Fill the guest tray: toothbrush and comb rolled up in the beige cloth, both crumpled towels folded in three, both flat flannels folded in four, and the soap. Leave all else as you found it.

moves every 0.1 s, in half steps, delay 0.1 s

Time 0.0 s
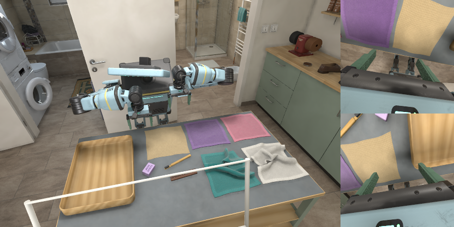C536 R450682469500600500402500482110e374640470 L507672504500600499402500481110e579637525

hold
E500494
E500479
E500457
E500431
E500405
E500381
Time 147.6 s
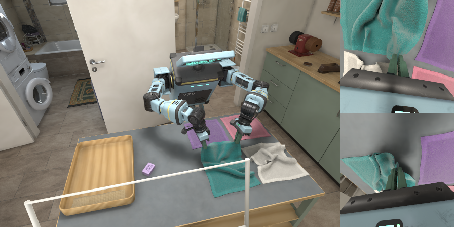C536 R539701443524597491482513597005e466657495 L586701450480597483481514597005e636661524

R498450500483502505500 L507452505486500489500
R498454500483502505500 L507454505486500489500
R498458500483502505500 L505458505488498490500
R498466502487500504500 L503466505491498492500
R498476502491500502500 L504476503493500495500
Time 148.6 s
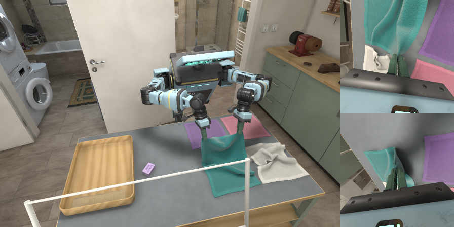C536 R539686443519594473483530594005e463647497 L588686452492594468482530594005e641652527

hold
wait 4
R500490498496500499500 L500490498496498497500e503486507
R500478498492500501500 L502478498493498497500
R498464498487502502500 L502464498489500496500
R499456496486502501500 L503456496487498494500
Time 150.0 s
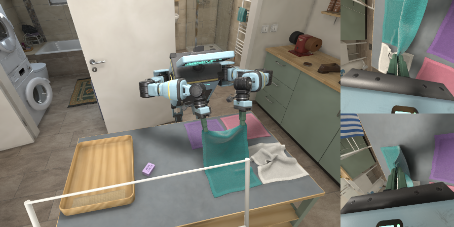C536 R538669441517587453484549586005e462638500 L589669451501587450484549586005e641643530

R499440494480502500500 L501440494481498490500e496466511
R499442496482502501500 L501442494483498493500e496468511
R499442496482502501500 L503442496483496493500e496472511
R501440496482502501500 L503442496483496495500e494474509
R501440496482502499500 L501440496483498495500
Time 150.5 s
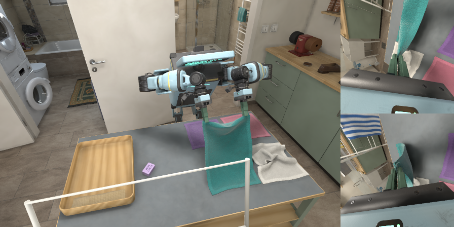C536 R538653440516577438486564576005e461631504 L590652450509577437486564576005e640635533

R498440498482504499500 L500440498483498495500
R498442498482504499500 L500442498483498493500
R500440498482502499500 L503442496483498493500
R501440496482502499500e503488507 L503440496483498495500
R500440498482500499500e504496501 L500440500482498497500
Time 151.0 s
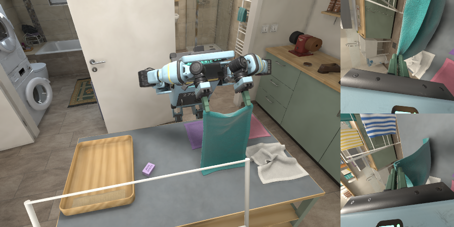C536 R538638439515567427488574566005e462625507 L590638449514567427488575566005e638629535

R500442500484500499500e502496502 L500442500482500497500
R498442502484500497500e502496502 L500442502484500497500
R499442504484500497500e502500500 L499440504484500497500
R497446504484500497500 L499444504484500497500e496494501
R499450504486500497500 L499450504486500497500e496498499
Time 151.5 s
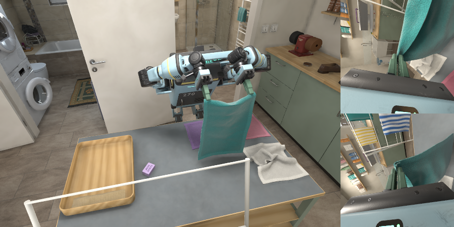C536 R537620440516553417490585552005e463624507 L590620450516553417490585552004e637624538

R500460502490500498500 L500464502490500498500
R500472502492500499500e504500499 L500472502492500499500
hold
R500498500 L500496500
hold
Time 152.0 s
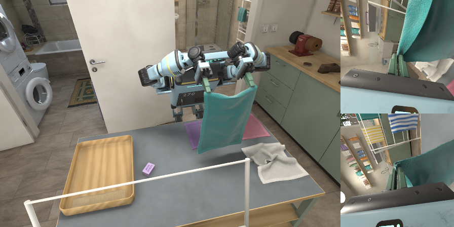C536 R537612440517547413491588546005e463623508 L590612451517547413491588546004e636622539

hold
hold
hold
hold
hold
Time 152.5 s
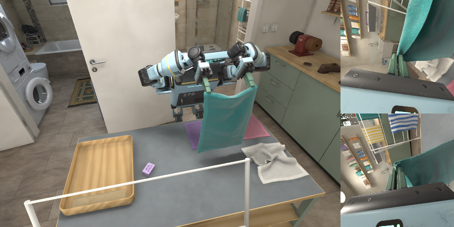C536 R537612440517547413491588546005e463623508 L590612451517547413491588546004e636622539

hold
hold
hold
hold
hold
